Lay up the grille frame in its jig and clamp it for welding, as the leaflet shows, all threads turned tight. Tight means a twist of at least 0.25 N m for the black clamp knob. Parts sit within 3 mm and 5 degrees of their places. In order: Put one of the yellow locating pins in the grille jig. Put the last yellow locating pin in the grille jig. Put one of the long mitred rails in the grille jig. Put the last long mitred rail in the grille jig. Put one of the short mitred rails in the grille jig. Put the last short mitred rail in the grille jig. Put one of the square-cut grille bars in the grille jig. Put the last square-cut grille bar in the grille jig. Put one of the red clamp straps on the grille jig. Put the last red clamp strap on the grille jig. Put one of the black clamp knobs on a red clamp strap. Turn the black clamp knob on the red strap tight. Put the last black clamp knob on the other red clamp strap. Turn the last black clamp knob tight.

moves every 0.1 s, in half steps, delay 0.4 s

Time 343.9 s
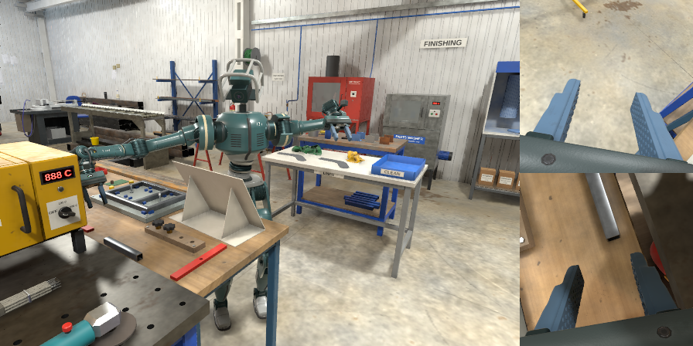C516 R346624533541585466436500423046e354585622 L589561576513553416401500485049e610555686

B501499519
B501499512
B500499506
hold
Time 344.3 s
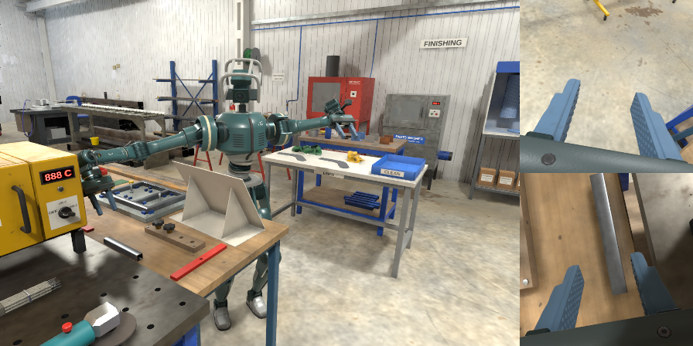C516 R362624519544585471444500417046e360585607 L598561588522553418403500474049e607555701

hold
hold
R500500500
hold
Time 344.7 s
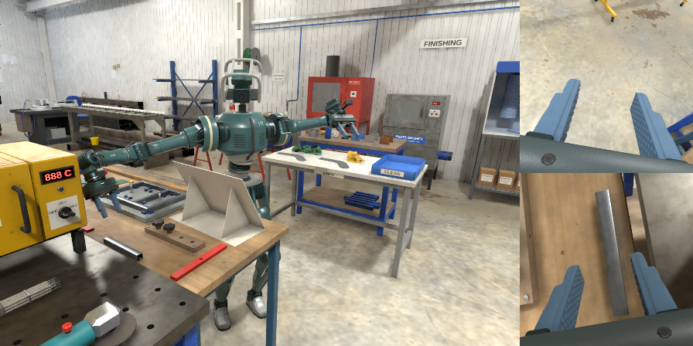C516 R367624515545585472447500415046e363585602 L601561591525553419404500471049e606555706

hold
R491514507500502500500
R480528514500504500500
R470542521500504500500
R467546525500506500500
R472540521
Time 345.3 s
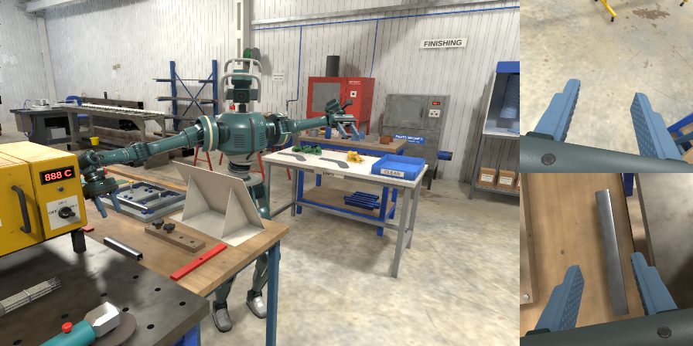C516 R366624515545585472447500415046e363586603 L601561591525553419404500471049e606555706

R480528514500504502500
R489514507
R498504502500500500500
hold
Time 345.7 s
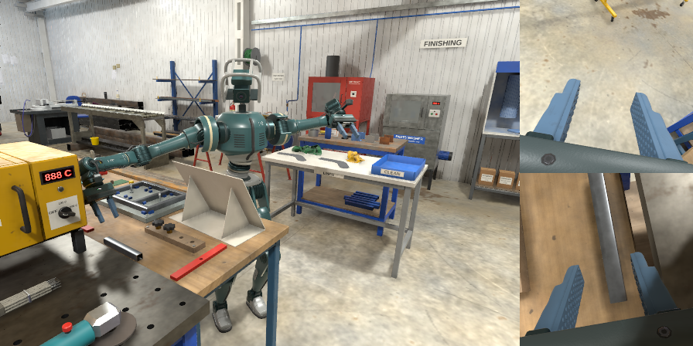C516 R360633520544585470444501417046e363591607 L601561591524553419404500471049e606555706

hold
R517508488
R537518476
R556528462
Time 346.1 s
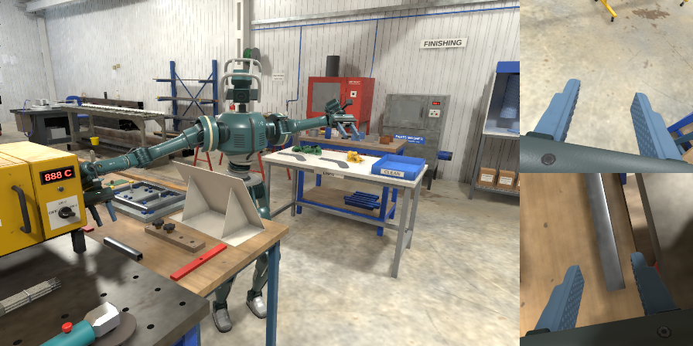C516 R358636522543585470443500418046e363592607 L601561591525553419404500471049e606555706

R567540455
R561552460
R546560469
R524552483500498500500
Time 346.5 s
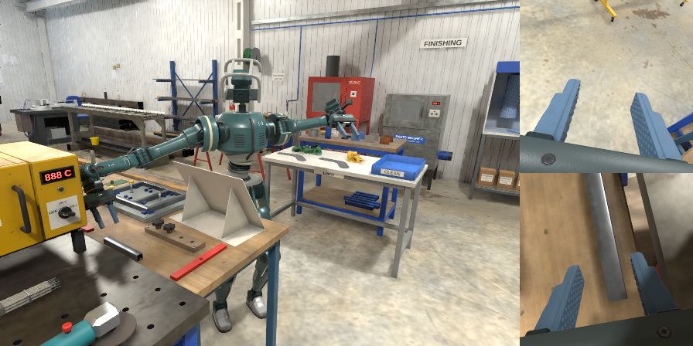C516 R362638519544585470443500418046e363592606 L601561591525553419404500471049e606555706

R509538493
R500528500
R500522500
R500512500
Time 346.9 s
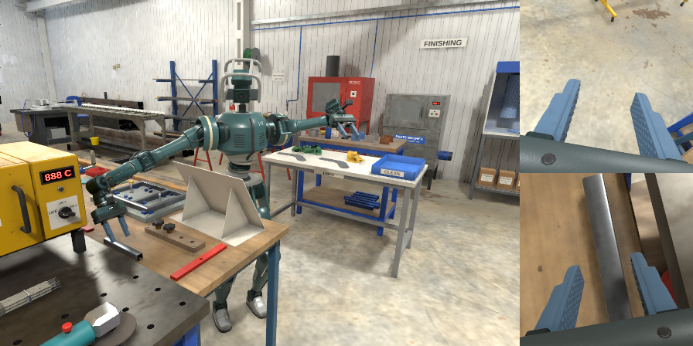C516 R374649511544585470443500418046e369596600 L601561591525554419404500471049e606555706

R500504500
hold
hold
hold
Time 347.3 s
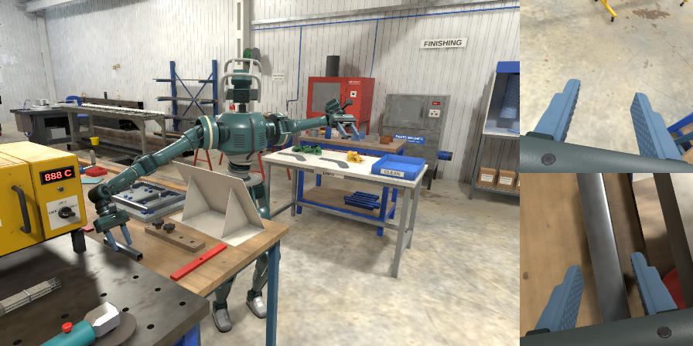C516 R375655510544585471444500417046e371599598 L601561591525553419404500471049e606555706

hold
R498500502
hold
R498498500
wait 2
R500500500500500500460
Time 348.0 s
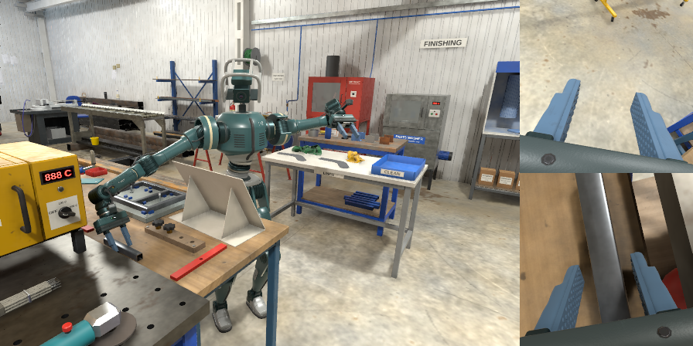C516 R375656510544585471444500417046e371599598 L601561591525553419404500471049e606555706

R500500500500500500460
R500500500500500500460
R500500500500500500466
hold
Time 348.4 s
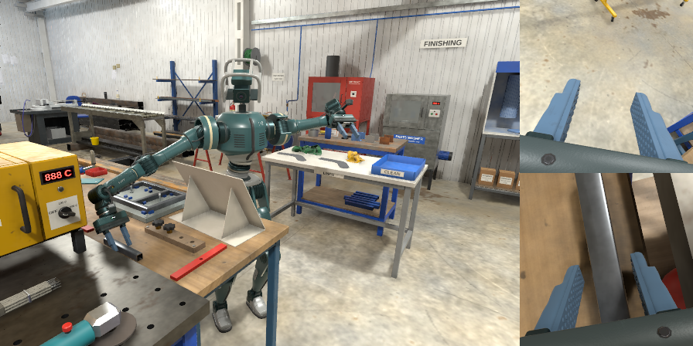C516 R375656510544585471444500417046e371599598 L601561591525553419404500471049e606555706

hold
hold
hold
R500472500
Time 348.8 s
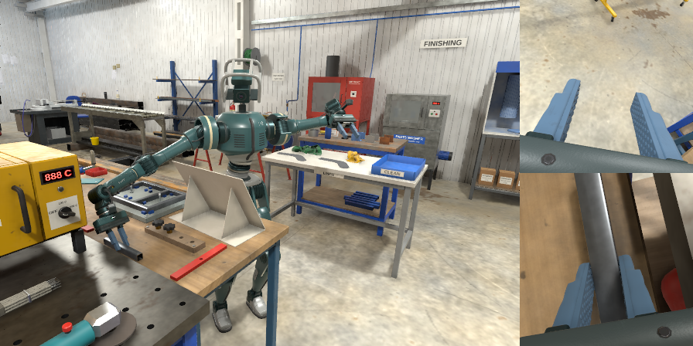C516 R375656510544585471444500417025e371599598 L601561591525553419404500471049e606555706

R498442504500502500500e483482512
R493406513498504500500e467468529
R487394529500508500500e459464542
R479412542500512500500e464484550
R474444553500516498500
R467462561502520498500
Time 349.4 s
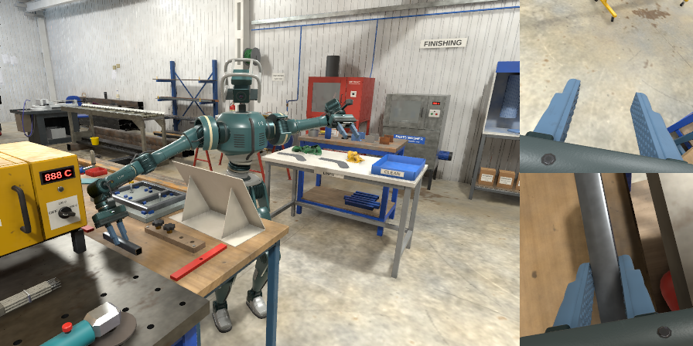C516 R375648511543585470443500418024e369597599 L601561591525553419404500471049e606555706

R457468576502526500500
R447476597502532500500
R440488610502536500500
R437496612502538500500
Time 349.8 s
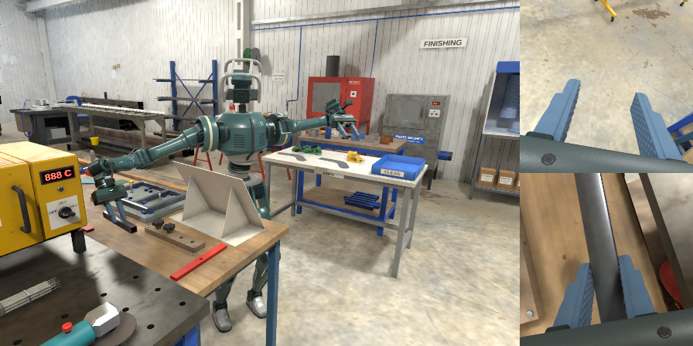C516 R370631520540585466435500424024e362594610 L601561591524554419404500471049e606555706

R439500612502538500500
R439500614502536500500
R439500614502536500500
R439502614502538498500
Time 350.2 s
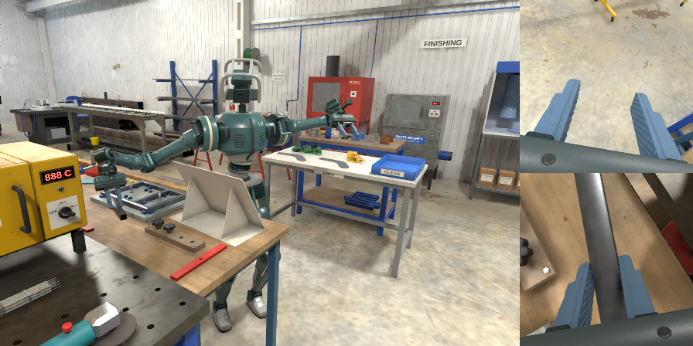C516 R358627541530586458419500442024e361604629 L601561591525553419404500471049e606555706

R441502614502538498500
R441502614502536498500e534516572
R439502614502536498500e535512564
R439502614502536500500e533504562
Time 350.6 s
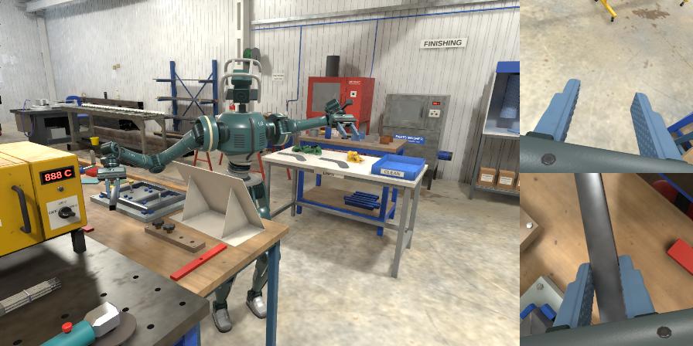C516 R345626565516587453406499467024e365610650 L601561591525553419404500471049e606555706

R439502614502538500500e532498560
R441500614502538498500e528496553
R441500612502536498500e525492545
R444500609502534498500e522490539
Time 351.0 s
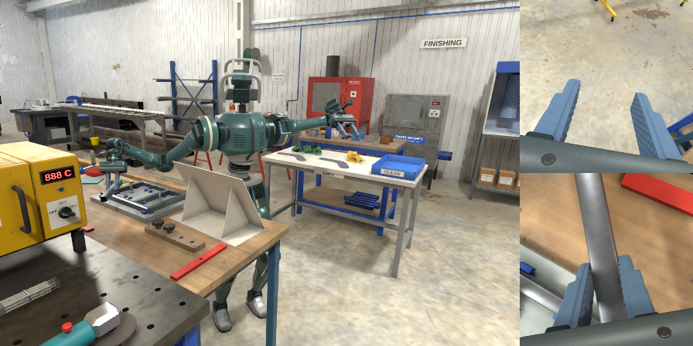C516 R332625590503587451400500494024e372613666 L601561591525553419404500471049e606555706

R454500590502528500500
R467498563502520500500
R482498532502510500500
R495498511500504500500
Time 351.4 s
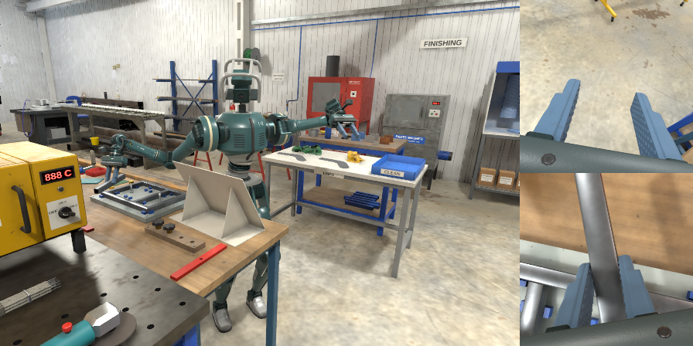C516 R319625614490588453402500521024e378612678 L601561591525553419404500471049e606555706

hold
hold
hold
hold
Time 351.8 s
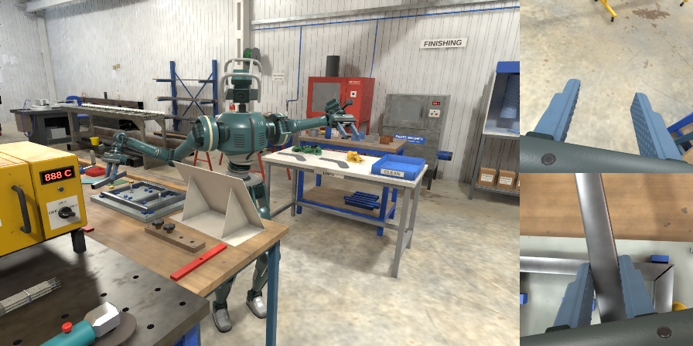C516 R313625626485588456406500533024e381610683 L601561591525553419404500471049e606555706

hold
hold
R502498498
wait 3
B502501498
B508506490
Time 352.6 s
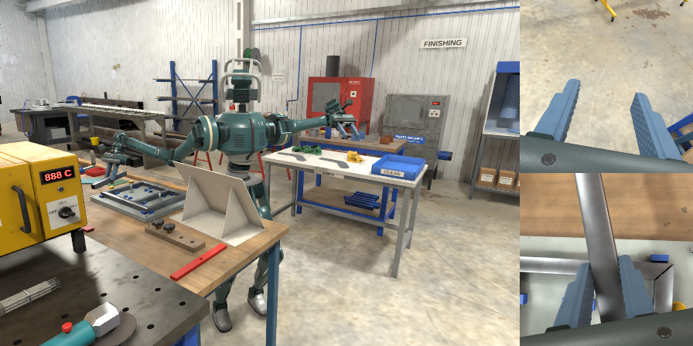C516 R313625626485588455406500533024e381610683 L601561591525553419404500471049e606555706

R500498500 B519513477
B530520464
B539526454
B544529448
B546530445
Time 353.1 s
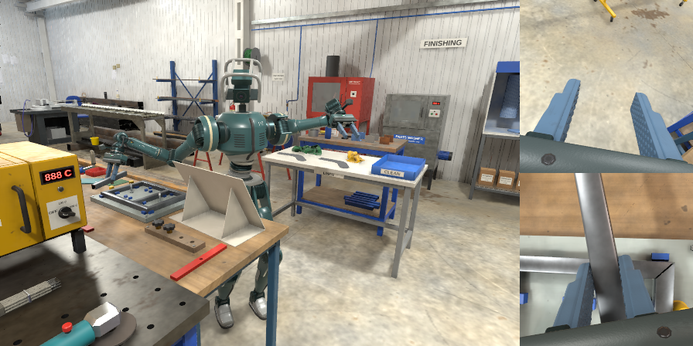C516 R313625627484588455406501534024e382610683 L601561590524553419404501472049e607555703

B544528447
B539525453
B531520463
B521514475
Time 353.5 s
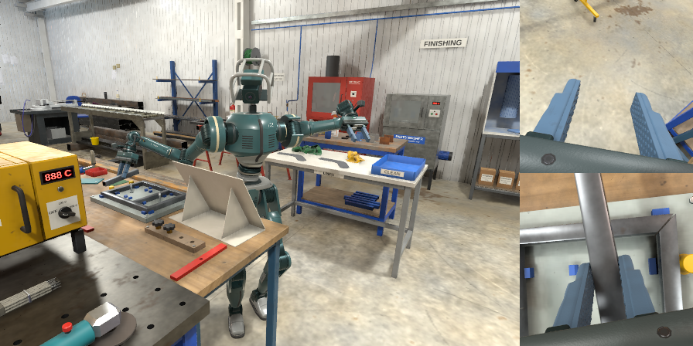C516 R325625639478588458411500546024e400610686 L605561565513553416401500485049e626555677

B509506488
hold
hold
hold
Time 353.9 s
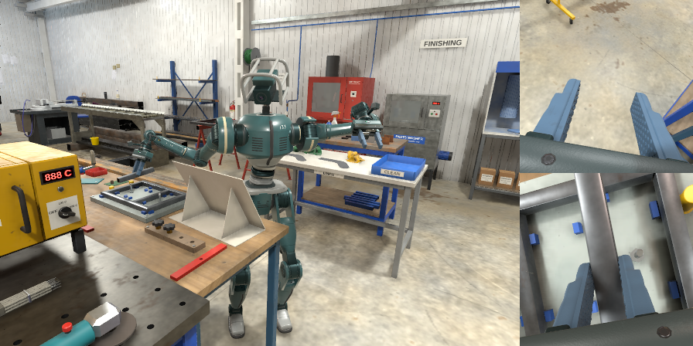C516 R339625650472588462419500558024e419610686 L606561536501554416400500499049e642555645

hold
hold
hold
R501514492500498500500
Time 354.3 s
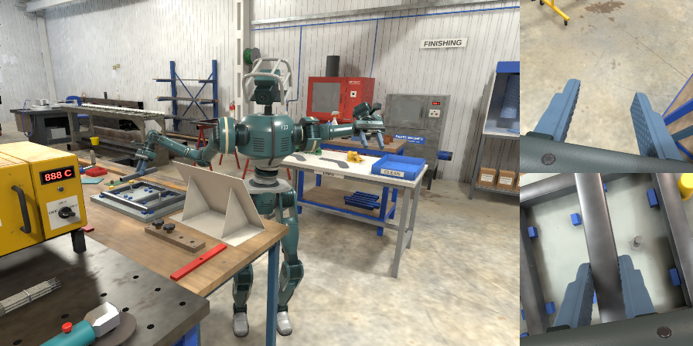C516 R340625652472588462420501560024e422610686 L604561533499553415400501501049e643555640

R502532480
R501550470500496500500
R502556466500494500500
R501548472
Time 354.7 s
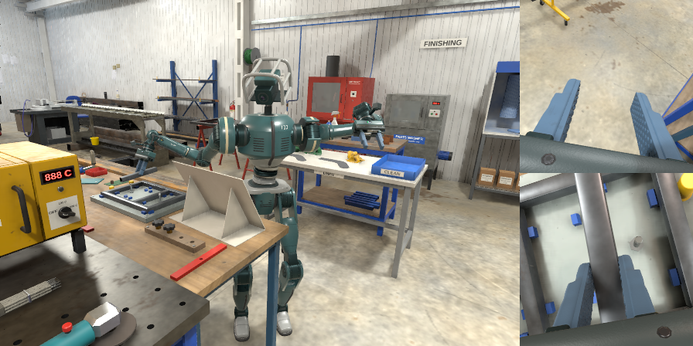C516 R340625652472588462420500560024e422610686 L605561533499553415400500501049e643555640

R502534482500498500500
R501516490
Re501508494
hold
